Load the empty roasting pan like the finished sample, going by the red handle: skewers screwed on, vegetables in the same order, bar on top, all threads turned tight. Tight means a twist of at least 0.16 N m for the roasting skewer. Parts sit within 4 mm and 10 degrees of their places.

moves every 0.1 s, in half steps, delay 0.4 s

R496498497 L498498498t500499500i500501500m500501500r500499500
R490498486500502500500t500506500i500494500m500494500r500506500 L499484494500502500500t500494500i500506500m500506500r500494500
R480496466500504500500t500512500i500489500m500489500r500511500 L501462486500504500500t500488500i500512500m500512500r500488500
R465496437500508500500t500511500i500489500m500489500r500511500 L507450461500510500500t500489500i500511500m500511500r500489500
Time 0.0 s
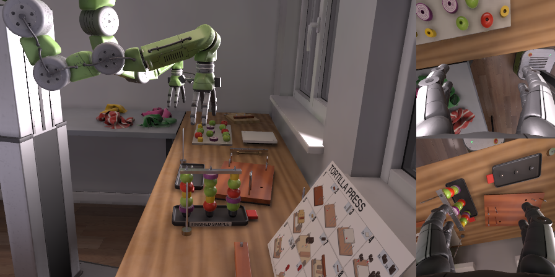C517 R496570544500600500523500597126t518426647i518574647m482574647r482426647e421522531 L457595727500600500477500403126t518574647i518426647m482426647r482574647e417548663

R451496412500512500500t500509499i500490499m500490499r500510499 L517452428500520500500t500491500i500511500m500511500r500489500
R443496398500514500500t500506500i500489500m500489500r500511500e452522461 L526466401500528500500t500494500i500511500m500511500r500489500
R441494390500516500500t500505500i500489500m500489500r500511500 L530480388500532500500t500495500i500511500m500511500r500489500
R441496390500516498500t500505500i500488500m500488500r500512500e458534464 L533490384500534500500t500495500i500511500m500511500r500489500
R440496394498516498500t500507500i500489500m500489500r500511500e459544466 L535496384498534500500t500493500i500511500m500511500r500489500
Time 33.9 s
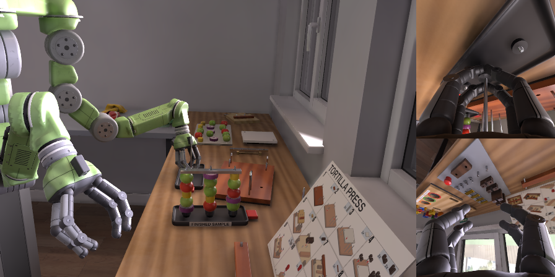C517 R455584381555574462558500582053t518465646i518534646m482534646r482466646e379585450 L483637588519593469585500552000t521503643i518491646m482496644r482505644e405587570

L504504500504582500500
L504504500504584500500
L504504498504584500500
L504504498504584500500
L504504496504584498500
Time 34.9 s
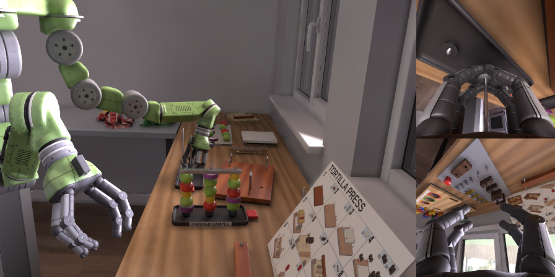C517 R455584381555574461558500582053t518465646i518534646m482534646r482466646e379585450 L484637588470593480554499416000t521503643i518491646m482496644r482505644e431566575

L498504496502568496500
L498504496502552496500
L498502498500528496500
hold
hold
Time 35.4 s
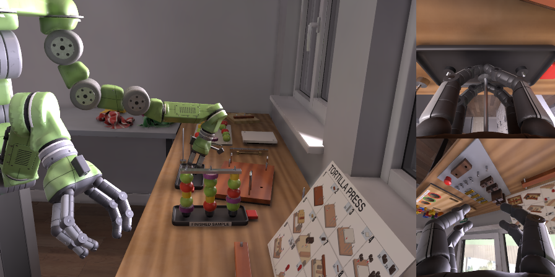C517 R455584381555574461558500582053t518465646i518534646m482534646r482466646e379585450 L484637588465593505484499401000t521503643i518491646m482496644r482505644e432562568

Lt497477484r500462472
L498500500t497486490i500530480m500527482r500472483
Lt498504499i500507494m500503497r500496497
Lt498517503i500489500m500484502r500514502
Lt498520504i500486501m500482503r500516503
Lt498519504i500485502m500483504r500517504
L500498500502492498500t499507501i500492501
L502496500502482498500t499500500i500498501m500497501r500503501
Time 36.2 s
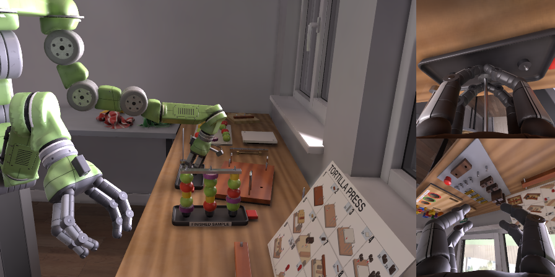C517 R456584381555574461558500582053t518465646i518534646m482534646r482466646e379585450 L484637588466593509472499404000t521505643i518491645m482495643r482506643e431562567

L502496502500466500500i500501500
L502498504500450500500t500498500r500499500
L500498506500426500500
L498498508500406500500
L496498508500400500500
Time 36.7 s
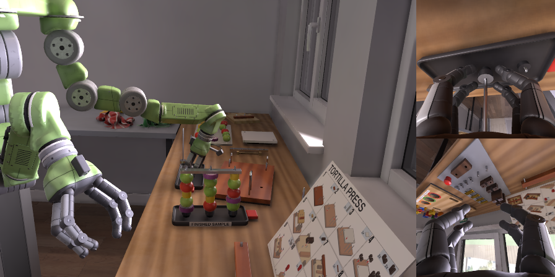C517 R456584381555574462558500582053t518465646i518534646m482534646r482466646e379585450 L484637588466594506481500402031t518524647i518477647m482477647r482523647e432563568

L494498508500398500500
L492500506500398500500
L490500504500398500500
L490498502500398500500
L490500500500396500500
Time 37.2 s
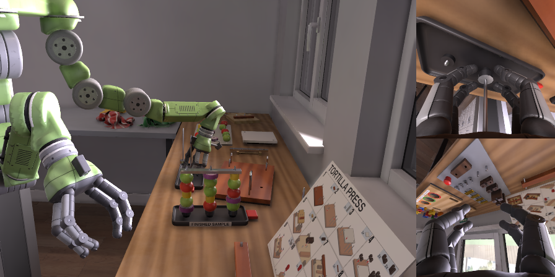C517 R456584381555574461558500582053t518465646i518534646m482534646r482466646e379585450 L485637589473594478563500423029t518522647i518478647m482478647r482522647e430567575

L490500500500396500500
L490498498500398500500
L492498496500398502500
L492500496500398502500e436528465
L492500494500396500500e436524461
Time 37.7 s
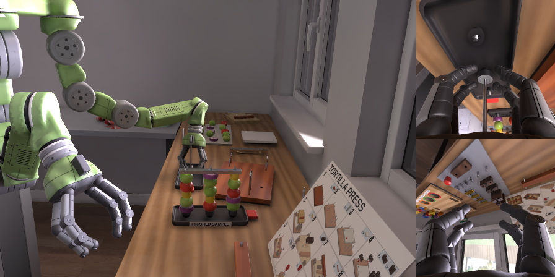C517 R455584381555574461558500582053t518465646i518534646m482534646r482466646e379585450 L483637589503594466600500508029t518522647i518478647m482478647r482522647e413581574

L494498492500396500500
L494498492500396500500
L498498492500396500500
L498500492498396500500
L500500492498398500500
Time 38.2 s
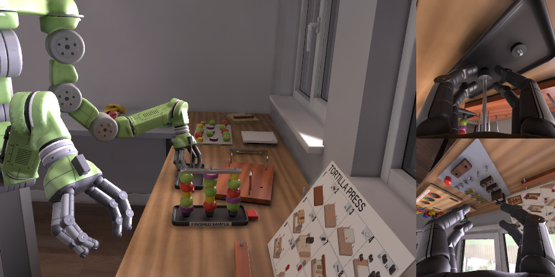C517 R455584381555574461558500582053t518465646i518534646m482534646r482466646e379585450 L482637589529594483551500586029t518522647i518478647m482478647r482522647e396590565

L502500494500398500500
L504500494500400500500
L504498498500414500500
L504498500500436500500
L502498502500466500500
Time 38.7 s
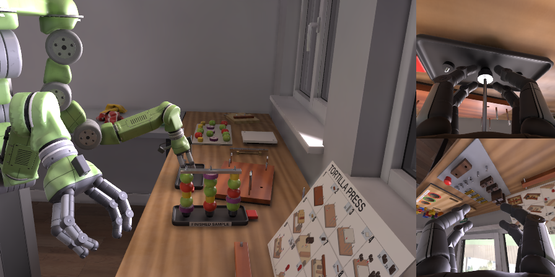C517 R456584381555574461558500582053t518465646i518534646m482534646r482466646e379584450 L482637588532594511467500595029t518522647i518478647m482478647r482522647e390593559

L498500500500488500500
L498498500
hold
Lt500496500i500503500m500504500r500497500
L498502500t500494500i500505500m500506500r500494500
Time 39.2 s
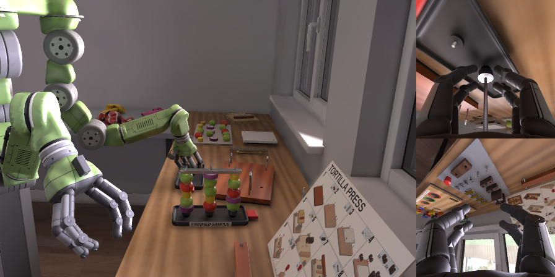C517 R456584381555574462558500582053t518465646i518534646m482534646r482466646e379584450 L483637588520594527421500561029t518522647i518478647m482478647r482522647e396592558

L498502500500500498500t500494500i500505500m500506500
Lt500494500i500505500m500506500r500494500
Lt500494500i500505500m500506500r500494500
Lt500494500i500505500m500506500r500494500
Lt500499500i500505500m500506500r500494500
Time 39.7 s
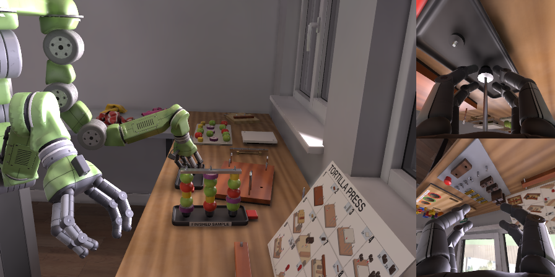C517 R456584381555574461558500582053t518465646i518534646m482534646r482466646e379584450 L483637588520594527421500561021t518518647i518481647m482482647r482519647e395592558

L500500500i500505500m500502499r500494500
Li500501500r500494500
Lt500496499i500502499m500504499r500497499
Lt500484493i500519491m500520491r500481490
Lt500473485i500535479m500535479r500466477
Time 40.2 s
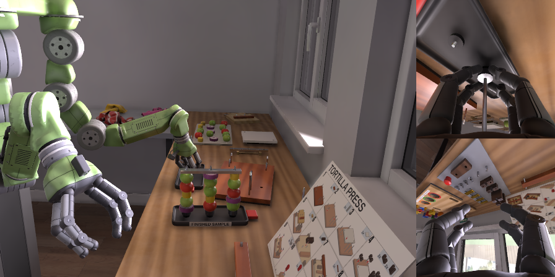C517 R455584381555574461558500582053t518465646i518534646m482534646r482466646e379584450 L483637588521594527421500561010t518513648i518488647m482489647r482510647e395592558

L500500500500504500500t500467478i500543468m500540470r500460468
L498500500500516500500t499472481m500539470
L498500502500532500500m500538471r500462471
L496502504498554500500i500540469
L496502504498574502500
